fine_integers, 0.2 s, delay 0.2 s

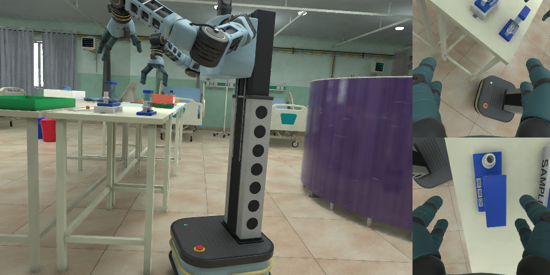R 296 -314 947, 8 14 -99, 93 -37 2, 99, tips 18 -58 131, 19 58 131, -19 58 131, -19 -57 131. L 478 130 1037, -1 -77 -64, -90 -27 33, 112, tips 19 66 131, 19 -66 131, -19 -66 131, -19 66 131. Base. Camera 510 1274 896, -30 -94 -14, -95 30 6
29631,-31381,94679,-25301,-17267,-2204,9930,1831,-5788,13099,1857,5762,13124,-1857,5762,13097,-1857,-5737,13101,47849,13023,103725,19744,-12536,5774,11170,1859,6612,13103,1857,-6616,13100,-1857,-6616,13100,-1857,6615,13100,0,0,0

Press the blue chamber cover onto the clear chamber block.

29407,-31273,94836,-25298,-17068,-2250,9988,1837,-5813,13093,1857,5850,13099,-1857,5817,13085,-1857,-5790,13090,47941,13027,103661,19748,-12537,5785,11170,1859,6612,13103,1857,-6616,13100,-1857,-6616,13100,-1857,6616,13100,3,10,2
